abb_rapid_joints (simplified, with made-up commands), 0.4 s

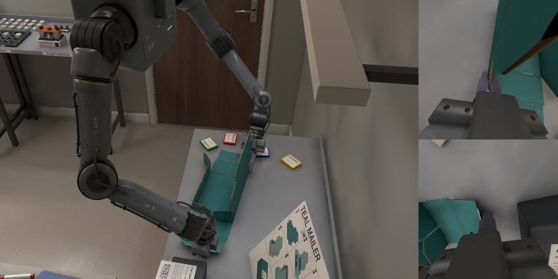R joints 5 34 -35 72 -49 -36 74, 327 -276 21, 0 16 -99, 4 -99 -16, 0. L joints 18 30 -51 52 -49 11 -11, 361 160 35, 4 -71 -71, -100 -5 0, 6. Torso joints 748. Base. Camera 590 -1003 1169, -25 72 -64, 94 33 0
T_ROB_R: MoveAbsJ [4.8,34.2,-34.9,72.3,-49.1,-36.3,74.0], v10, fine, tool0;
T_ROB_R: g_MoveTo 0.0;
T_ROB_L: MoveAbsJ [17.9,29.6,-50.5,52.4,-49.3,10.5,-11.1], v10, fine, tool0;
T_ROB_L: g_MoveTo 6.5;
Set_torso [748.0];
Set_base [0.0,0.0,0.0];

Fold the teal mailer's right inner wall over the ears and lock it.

T_ROB_R: MoveAbsJ [1.2,35.6,-30.0,74.2,-51.0,-23.9,72.6], v80, fine, tool0;
T_ROB_L: MoveAbsJ [17.6,29.6,-50.5,52.7,-49.0,10.4,-11.2], v10, fine, tool0;
T_ROB_L: g_MoveTo 0.4;
Set_base [0.1,0.0,0.0];
